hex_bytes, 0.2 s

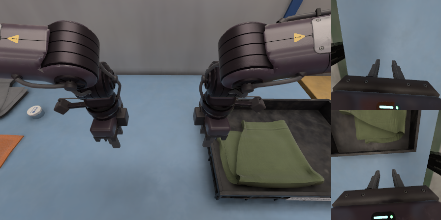R 115 405 250, 0 100 1, 2 1 -100, 34. L -138 405 247, 0 100 1, -1 -1 100, 34. Base. Head 0 49. Camera 577, 0 75 66, 100 0 0

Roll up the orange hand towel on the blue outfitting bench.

7F58007FF800800800B0280B800802800800800B0E800AFA805800800
